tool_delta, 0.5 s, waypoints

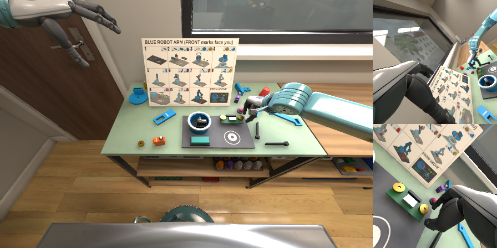R 270 428 361, 0 100 0, 0 0 100, 17, tips 16 25 124, 15 70 126, 7 44 74. L -226 142 357, 44 86 25, -75 50 -42, 96, tips 15 17 121, 21 -110 122, 4 -111 123. Base. Camera 1275, 0 80 60, 100 0 0

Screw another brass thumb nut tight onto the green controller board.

R528498501499500473499t502501500i500500500m500499500 L498501500500500500499t500500500i500500499m500500500 B500500500
